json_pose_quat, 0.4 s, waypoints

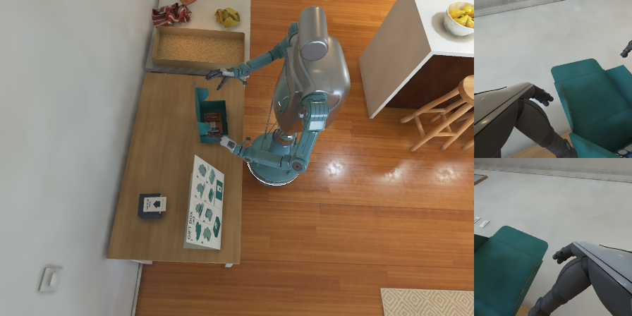R 494 -162 201, 76 47 -46, 50 2 86, 96, tips 15 -12 123, 21 104 125, 4 104 125. L 499 159 130, 69 -55 -47, -57 -2 -82, 96, tips 15 10 124, 21 -104 125, 4 -103 125. Base. Camera 513 914 1544, -8 -40 -91, -100 7 6
{"right": {"position": [0.494, -0.162, 0.201], "rotation": [0.196, 0.505, 0.687, 0.483], "gripper": 0.096, "thumb": [0.015, -0.012, 0.123], "index": [0.021, 0.104, 0.125], "middle": [0.004, 0.104, 0.125]}, "left": {"position": [0.499, 0.159, 0.130], "rotation": [0.131, -0.513, 0.687, -0.498], "gripper": 0.096, "thumb": [0.015, 0.010, 0.124], "index": [0.021, -0.104, 0.125], "middle": [0.004, -0.103, 0.125]}, "base": [0.000, 0.000, 0.000]}

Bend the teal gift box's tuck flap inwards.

{"right": {"position": [0.496, -0.142, 0.271], "rotation": [0.138, 0.574, 0.709, 0.386], "gripper": 0.065, "thumb": [0.015, 0.006, 0.124], "index": [0.021, 0.084, 0.126], "middle": [0.005, 0.084, 0.125]}, "left": {"position": [0.489, 0.157, 0.126], "rotation": [0.006, -0.591, 0.692, -0.414], "gripper": 0.093, "thumb": [0.015, 0.007, 0.124], "index": [0.021, -0.100, 0.126], "middle": [0.004, -0.101, 0.125]}}
